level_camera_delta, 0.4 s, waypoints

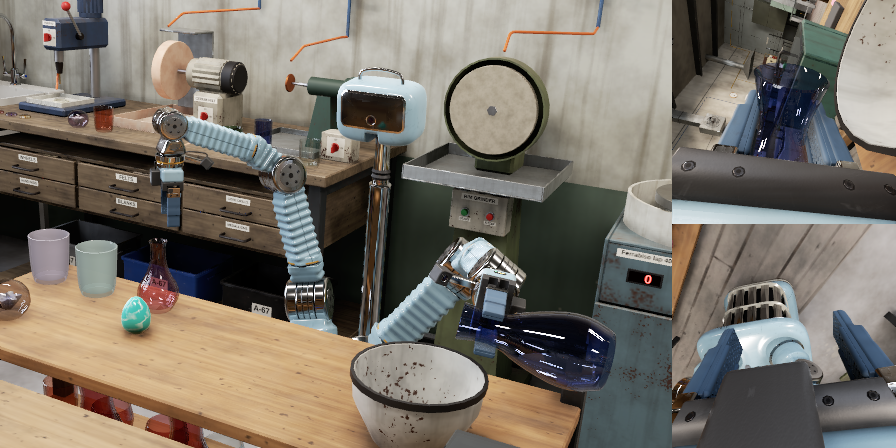R -364 595 1918, 0 100 0, -32 0 95, 94. L 237 462 1040, -23 0 -97, -10 99 2, 45. Camera 1530, 2 30 96, 100 -6 0

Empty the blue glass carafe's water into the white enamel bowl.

R500500500500500500500 L494508501495501477490
